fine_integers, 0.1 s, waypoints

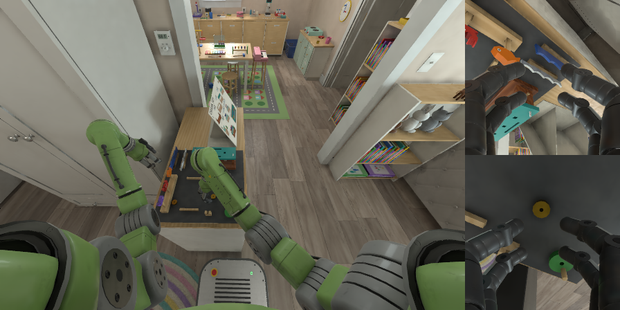R 422 89 79, -6 -3 -100, 50 -86 -1, 37, tips 18 -27 146, 18 26 147, -18 26 147, -18 -26 147. L 550 373 187, 32 -12 -94, 74 66 16, 37, tips 18 27 147, 18 -26 146, -18 -26 146, -18 26 147. Base. Camera 121 -8 759, 62 2 -78, 2 -100 -1
42220,8911,7903,30179,8168,-1094,3733,1842,-2690,14612,1842,2643,14667,-1842,2643,14667,-1842,-2641,14666,55004,37315,18744,11733,25329,304,3690,1843,2656,14662,1842,-2634,14640,-1842,-2610,14641,-1842,2638,14662,0,0,0

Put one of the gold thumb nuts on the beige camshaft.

42220,8911,5903,30653,6138,-1025,3718,1842,-2691,14613,1842,2693,14650,-1842,2695,14650,-1842,-2697,14649,54980,37265,18688,11614,25434,262,3741,1843,2637,14659,1842,-2606,14628,-1842,-2598,14627,-1842,2682,14643,53,-19,-9
